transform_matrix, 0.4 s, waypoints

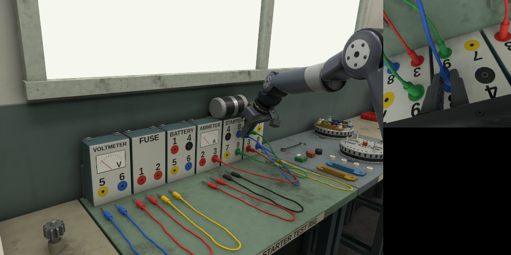R 710 -69 119, 51 9 -85, -19 98 -1, 13. Base. Camera -78 557 423, 85 -44 -28, -45 -89 3
matrix: -0.838 -0.192 0.511 0.710 -0.167 0.981 0.095 -0.069 -0.520 -0.006 -0.854 0.119; gripper: 0.013
base: 0.000 0.000 0.000

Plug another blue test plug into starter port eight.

matrix: -0.834 -0.188 0.519 0.729 -0.164 0.982 0.092 -0.065 -0.527 -0.008 -0.850 0.120; gripper: 0.000
